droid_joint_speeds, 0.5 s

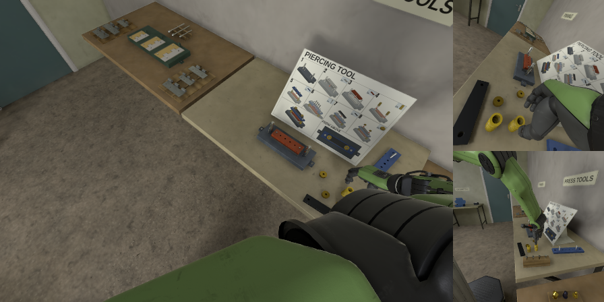R joints -55 68 72 22 63, 200 -568 85, 0 0 -100, 99 10 0, 38, tips 15 20 125, 24 73 126, 6 74 125, -10 40 66. Torso joints 922. Base. Camera 113 -25 812, 48 -19 -86, -37 -93 0

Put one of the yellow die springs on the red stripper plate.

[0.00, -0.01, -0.01, 0.01, -0.01, 0.60, 0.000, 0.000, 0.000, 0.000, 0.000, 0.000, 0.000, 0.000, 0.000, 0.000, 0.000, 0.000, -0.034, 0.000, 0.000, 0.000]
